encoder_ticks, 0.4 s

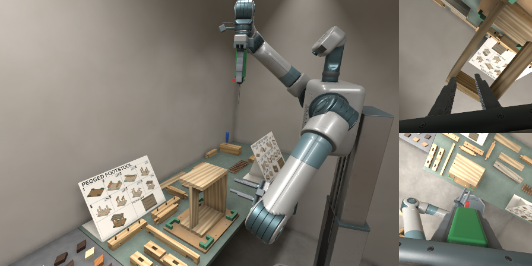R joints 128 1 -79 86 128 -102 94, 419 114 749, 1 1 -100, -2 -100 -1, 42. L joints 37 39 -121 123 -75 -91 -32, 414 101 233, 94 -33 1, 25 69 -68, 44. Torso joints 930. Base. Camera 305 1106 823, 27 -91 -31, -96 -28 1
3509,2062,1153,3022,3503,890,3116,42,2468,2487,673,3452,1199,1014,1689,44,930,0,0,2048

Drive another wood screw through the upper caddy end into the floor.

3510,2062,1153,3022,3504,889,3116,32,2468,2461,651,3411,1190,998,1507,44,930,0,0,2048
